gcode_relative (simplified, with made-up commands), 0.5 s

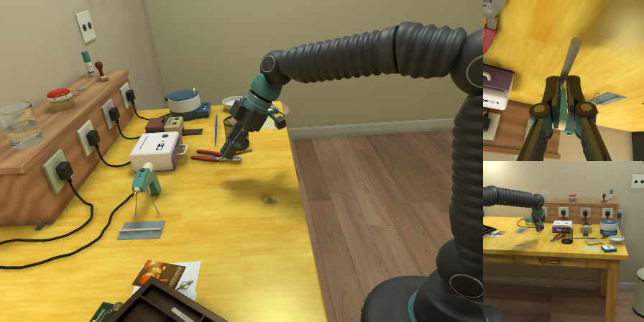R 601 120 82, 37 44 -82, -87 47 -14, 6. Camera 95 628 489, 58 -63 -52, -77 -64 -8

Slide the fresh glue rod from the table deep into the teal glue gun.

G91 G1 X32.4 Y20.8 Z10.3 A-1.4 B-3.6 C20.0 S0.0
